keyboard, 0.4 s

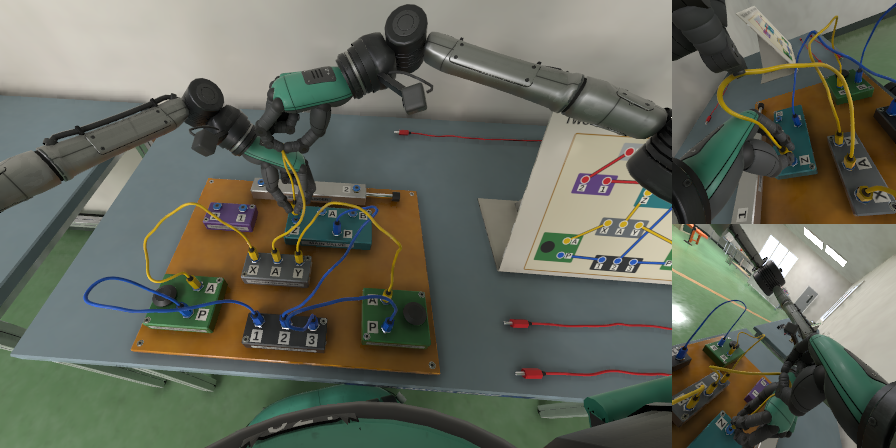R -78 288 340, -43 90 -11, -87 -44 -23, 0, tips 17 39 107, 19 52 107, 7 45 63, -10 43 56, -22 42 51. L -72 423 347, 12 95 -29, -98 7 -17, 2, tips 16 -38 124, 23 -52 125, 6 -59 126, -10 -41 57, -22 -41 52. Base. Head -11 49. Camera 1315, 2 81 58, 100 -2 0

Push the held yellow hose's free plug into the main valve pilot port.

L> x2 thumb -1 0 -1 ring 0 -1 -1 little 0 -1 -1
